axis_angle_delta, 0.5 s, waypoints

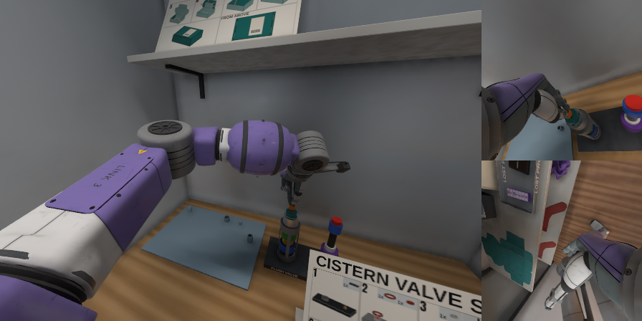R 140 -107 677, 11 99 -12, 17 -14 -97, 96, tips 15 -12 123, 21 106 124, 4 106 125, -13 107 122. L 615 167 1070, 1 0 -100, -84 -54 -1, 0, tips 15 -40 124, 24 -51 126, 6 -49 124, -10 -43 58. Base. Head 35 20. Camera 159 53 1365, 77 54 -34, 57 -82 0

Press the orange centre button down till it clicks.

right position: 0.0 0.0 0.0; thumb: 0.0 0.0 0.0; index: 0.0 0.0 0.0; middle: 0.0 0.0 0.0; ring: 0.0 0.0 0.0
left position: 0.0 0.0 -0.7; thumb: 0.1 -0.6 -0.2; index: -0.1 0.4 -0.2; middle: 0.0 0.1 -0.1; ring: 0.0 0.0 0.0
